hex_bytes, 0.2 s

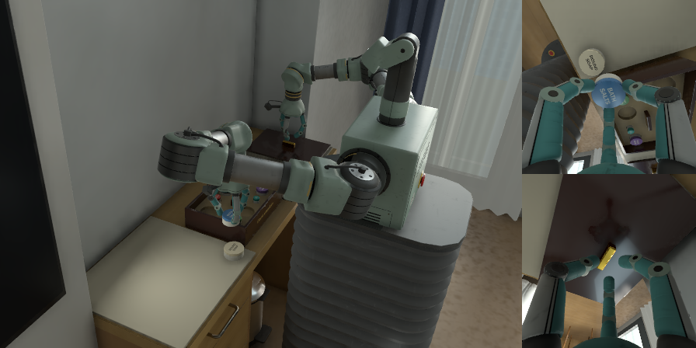R 156 915 1778, 0 100 0, 42 0 91, 32, tips 0 -24 147, 21 12 146, -20 12 147. L -39 863 1187, 0 100 -1, -97 0 23, 44, tips 0 29 146, 27 -15 146, -26 -15 146. Base. Camera 985, 3 52 85, 100 -5 0

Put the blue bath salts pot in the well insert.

800800800800800800C638008008008008008008008008005B97C0866800800800CAA800800800800800800800800800800800800
